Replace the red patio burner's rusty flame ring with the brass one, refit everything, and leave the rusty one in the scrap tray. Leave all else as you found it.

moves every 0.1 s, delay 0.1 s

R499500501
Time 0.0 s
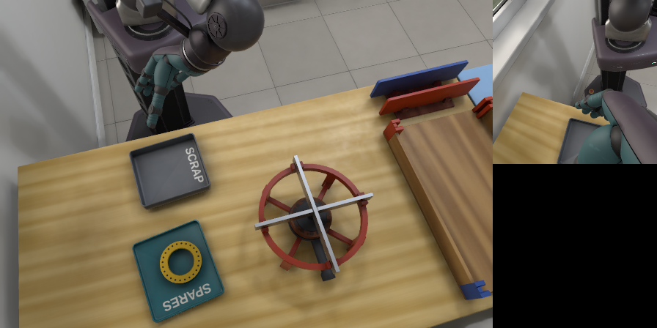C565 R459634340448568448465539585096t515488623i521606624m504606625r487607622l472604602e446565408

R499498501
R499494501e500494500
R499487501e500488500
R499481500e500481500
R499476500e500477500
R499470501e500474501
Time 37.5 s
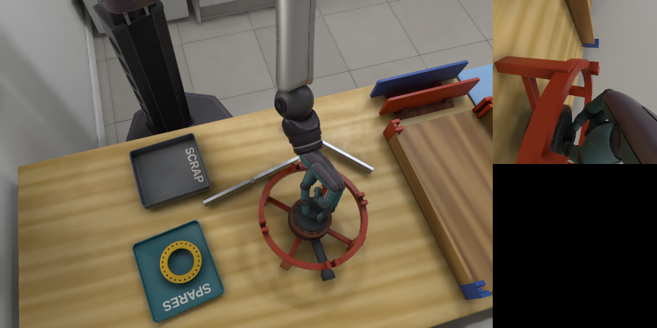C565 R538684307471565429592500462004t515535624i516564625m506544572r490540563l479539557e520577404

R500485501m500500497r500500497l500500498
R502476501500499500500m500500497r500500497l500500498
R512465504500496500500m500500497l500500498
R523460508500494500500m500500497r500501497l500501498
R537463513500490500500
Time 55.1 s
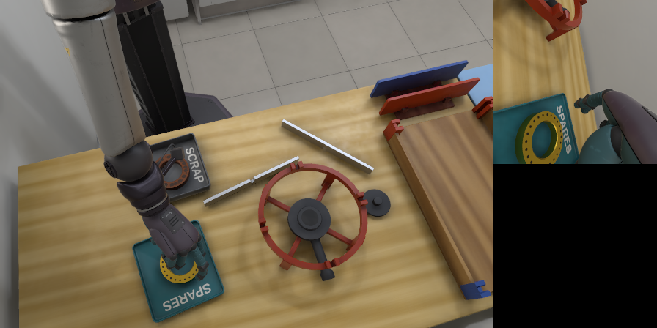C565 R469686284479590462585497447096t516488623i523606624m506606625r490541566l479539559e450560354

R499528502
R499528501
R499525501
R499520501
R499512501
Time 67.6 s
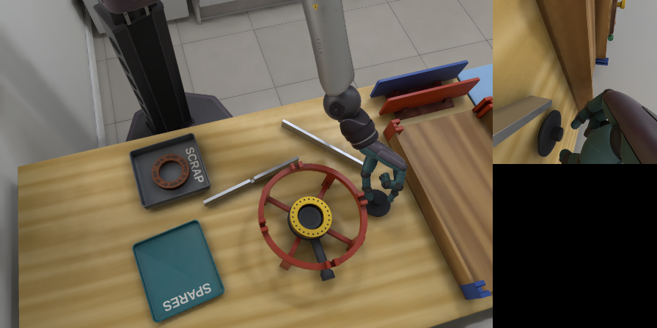C565 R580696320497564423600500496016t515524624i515568625m506544574r490540566l478539560e525595411

R499510500t501507499i501493499m500500499r500500499l501500499
Rt499500501i499501501m500500501r500500501l501500500
Rt500504499i500494498m500500499r500500499l500500499
Rt499502501i499502500m500500501r500500501l500500501
Rt500503500
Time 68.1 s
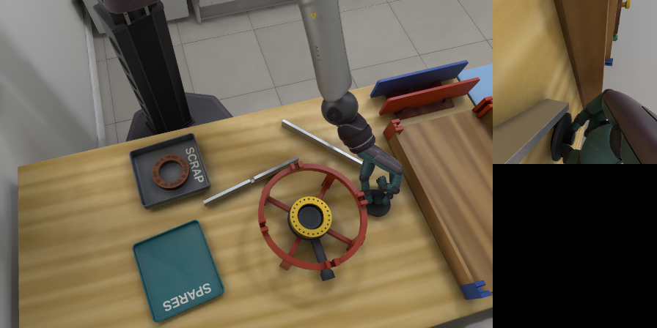C565 R580699320497564423600500496009t515530624i515564625m506543573r490540565l479539559e525598411

R498500500t500498501
Rt501505498i501493498m500500499r500500499l500500499
Rt501514496i502484496m500500497r500500497l501500497
Rt502519493i503480493m500500497
R499498501i503482494m500500497r500500497l501501497
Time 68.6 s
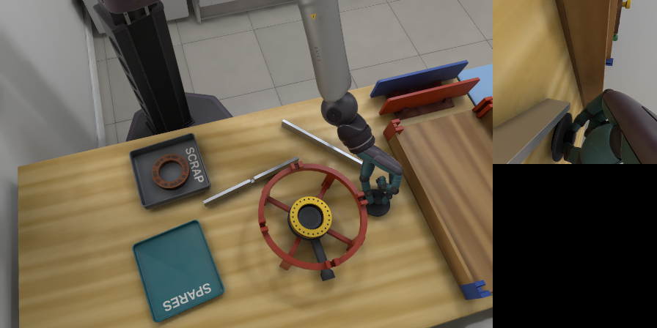C565 R579699319497564423600500496005t516533623i515562624m506543572r490540564l479539558e525598411

R499496501t502518494m500500497r500500497
R499493501m500500497r500500497l500500498
R499483500t501518494m500500497r500500497l500500498
R498471500m500500497r500500497l500500498
R497457499
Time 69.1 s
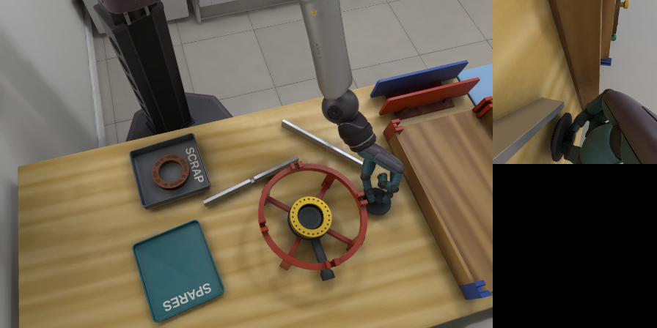C565 R579695320497563423600500496005t516533623i516562625m507544567r490540560l479540554e525594411

R494446499500501500500m500500497r500501498l500501498
R490440498500503500500
R484440496500504500500
R474446493500506500500m500501498r500501499l500501499
R464455489500509500500
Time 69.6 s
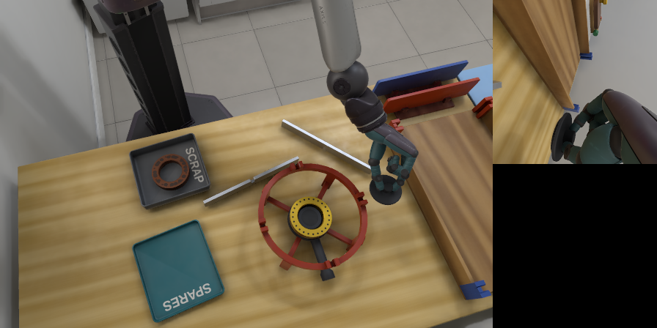C565 R576673319495563423600500493005t516533623i516562625m507544564r490541558l478541552e522576412

R453473486501511500500
R447490484501513500500r499501499
R444506483501514500500
R445515483500514500500
R447522484500513500500
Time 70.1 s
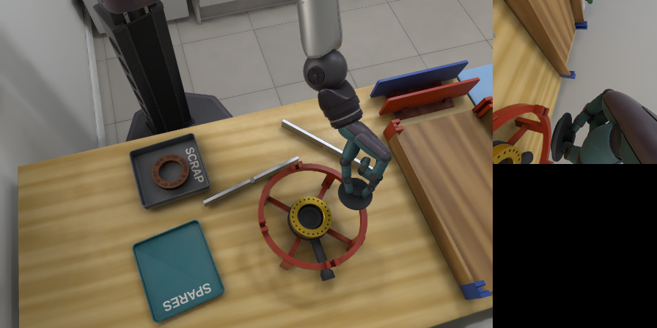C565 R552667311480564426597500474005t516533623i516562625m507545563r490542556l478541551e519567413

R451526485500512500500
R464529489500509500500
R479527494
R491518498500502500500
hold
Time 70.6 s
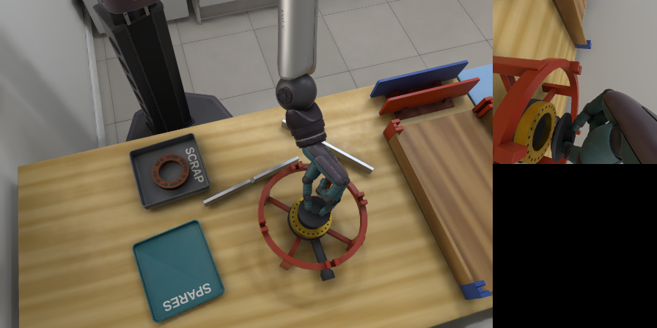C565 R538679307471564429593500463005t516533623i516562625m507545563r490542556l478541551e522576410

hold
hold
R499505501499500501500
R500512500
R500516501499500501500
R499513500
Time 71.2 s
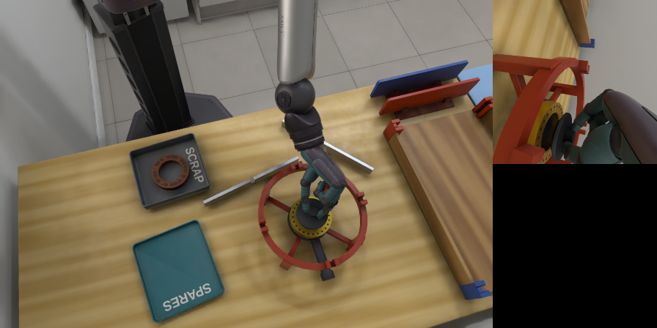C565 R538682307471564429593500462005t516533623i516562625m507545563r490542556l478541551e523581410

R499508501
hold
hold
hold
Rt500513496i502486496r500501499
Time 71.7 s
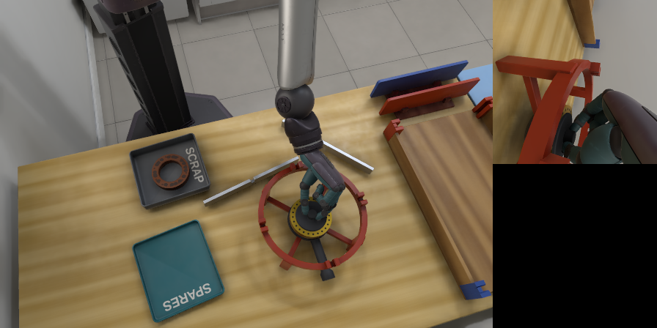C565 R539685307471563428593500462005t516533623i516562625m507545563r490542556l478541551e524583411

R498499500501500499500t500504499i501495499r500501500
R498499500502500499500t500499500i500501500r500499500
R498498499503500499500t500497500i500503500r500499500
R498497499t500495500i500505500
R498493499502500499500t500492500i500507500m500499505r500500503l500499501
R498484501502500498500i500504500m500498507r500499504l501498506
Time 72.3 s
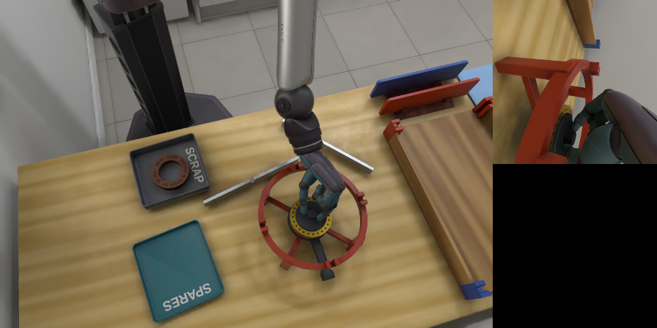C565 R538684307471566430593500462012t515528624i515567625m507545563r490542556l478541551e522580408

R497474502503501498500i500502500m500498507r500499507
R495471503504502496500m500500506l500499502
R492475503505503495500t500500501m500501504r500500504l500500502
R493485502m500501503
Rr500500502
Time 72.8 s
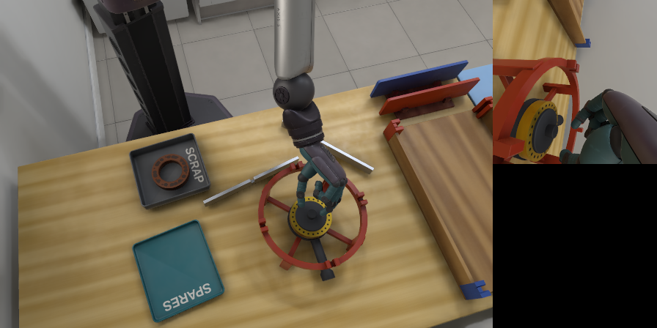C565 R537675308473571435592498460019t515523624i515570625m507543573r490540564l478539557e517567405

Rl501500502
hold
hold
Ri500501501
Rt500496501i500506502m499500505
Rt500485502i502514502m498505523
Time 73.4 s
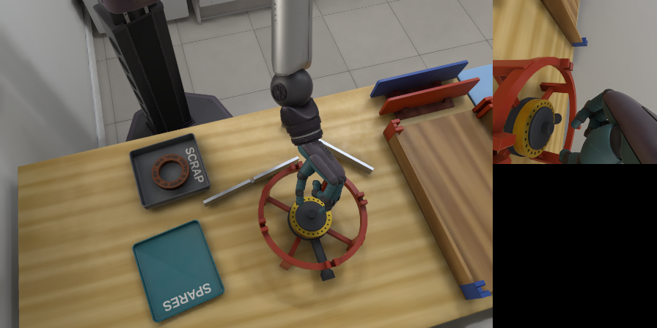C565 R537674308473571435591498460021t515522625i515573626m506543575r490540566l479539559e517566405

Rt500474500i505525500m497528543
Rt500471497i504526497m501552542
Rt500479496i505518497m502551524
Rt500489498i504509498m501535506
Rm501516500
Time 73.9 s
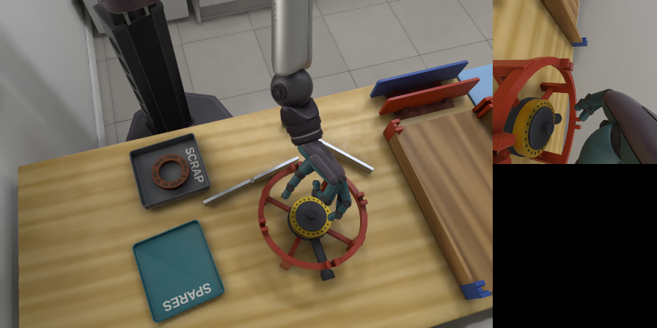C565 R537674308473571435591498460096t515489623i523605624m506600625r490540566l479539559e517567405

Ri501501500m500507500
hold
Rt500502501i500498501m500498500
R496495502502501498500t500517502i500488501m500488500
R492489503505503495500m500488500
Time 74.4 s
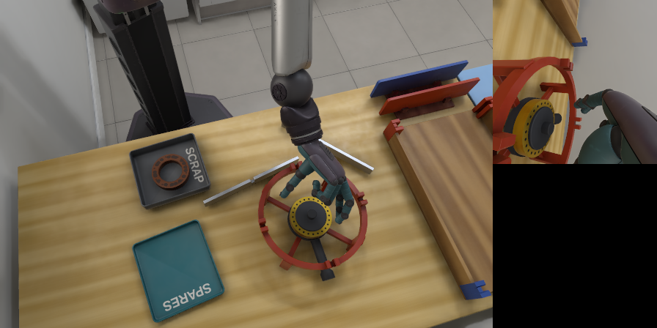C565 R536674308473572436591498459095t515492624i524601626m506602625r490540566l479539559e517566404

R487485505509505492500t500512500i500489499m500488500
R482486507512507489500i500489500m500488500
R480489508514508487500i500487500m500488500
R479492509514509486500t500502498i500487500m500488500
R479493509515509486500t500510500i500488500m500488500
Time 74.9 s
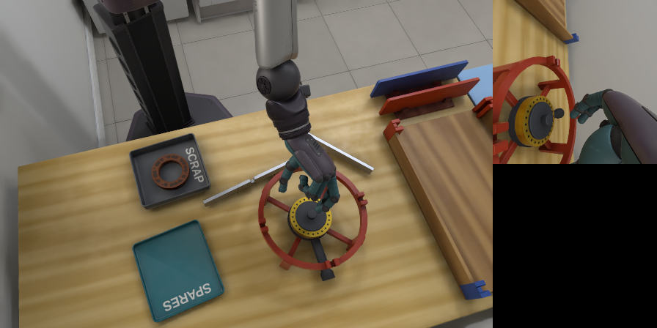C565 R530670311480585451586491449061t515505624i523580625m506581625r490540566l479539559e503552394

R479495510515509486500t500512500i500488500m500488500
R478495509515509486500t500512500i500495500m500493500
R478496509515508486500t500510500i500495500m500495500
R478497509515508486500t500510500m500497500
R479498509515508486500t501503499i500496499m500496499
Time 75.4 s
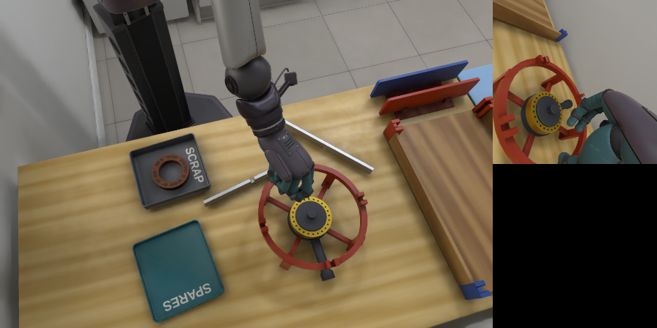C565 R522668316492596472577488437033t515521624i524569625m506569625r490540566l479539559e487544383

R479498509515509486500t500504500i500499500m500499500
R478499509515509486500t500506499i500497499m500497499r500500499l500500499
R478499509515509486500t501513497i499494499m500494498r500500497l500500497
R478500510514509486500t500502500i500499500m500499500r500499500l500499500
R478501510514508486500t500496501i500503501m500503501r500500501l500500501
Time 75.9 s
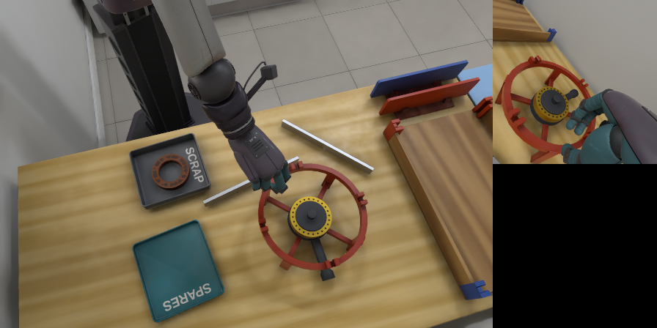C565 R513668321512599495564489424015t516533623i523563624m506563624r490540564l479539558e459541368

R478504510515508486500
R478508509515508486500
R478514510515509486500
R479525510514509486500
R481538509513508487500
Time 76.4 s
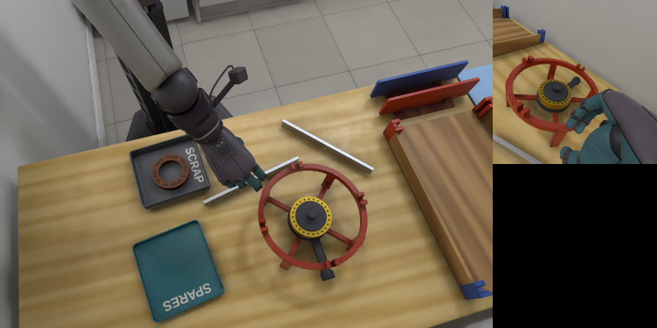C565 R504673326533593514551495414025t515527624i523567625m506567625r490540566l478539559e431551359

R486543507510506490500
R491541505506503494500
R496529503
hold
hold
